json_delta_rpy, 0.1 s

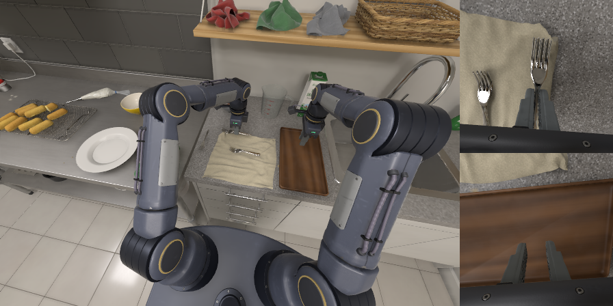R 571 -200 84, 0 0 -100, 100 0 0, 25. L 597 92 52, 0 0 -100, 100 1 0, 5. Base. Head 11 54. Camera 47 14 634, 58 12 -81, 20 -98 0

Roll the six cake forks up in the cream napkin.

{"left": {"position": {"x": -19.2, "y": -10.6, "z": -1.0}, "grip": 0.03}}
